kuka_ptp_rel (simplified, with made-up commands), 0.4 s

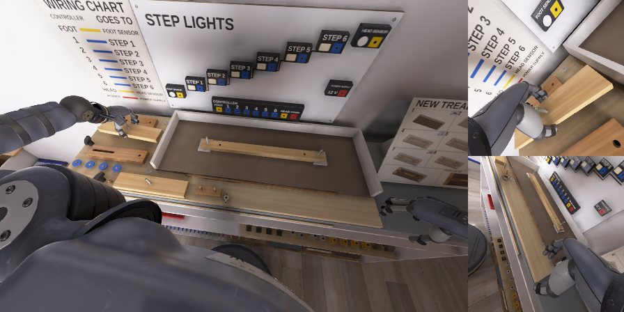R joints 10 90 -26 122 102 -45 -36, 397 -313 993, 0 -1 -100, 53 85 -1, 60, tips 15 9 124, 24 84 125, 6 84 125, -10 40 66, -21 39 60. L joints 97 111 -117 103 64 -36 16, 361 624 949, -2 13 -99, -97 -22 -1, 53, tips 15 -13 124, 24 -81 125, 6 -81 125, -10 -40 60, -21 -40 54. Torso joints 770. Base. Head 26 56. Camera 114 32 1469, 50 25 -83, 44 -90 0

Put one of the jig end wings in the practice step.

R: PTP_REL {A1 0.07, A2 -0.26, A3 0.06, A4 -0.06, A5 -0.24, A6 -0.24, A7 0.15}
R: GRIP(59.9)
L: PTP_REL {A1 -1.04, A2 3.62, A3 10.56, A4 13.11, A5 2.24, A6 -10.73, A7 -1.43}
L: GRIP(38.2)
L: SET_middle({middle_x 0.2, middle_y -1.2, middle_z 0.2})
L: SET_little({little_x -0.3, little_y -0.7, little_z -1.2})
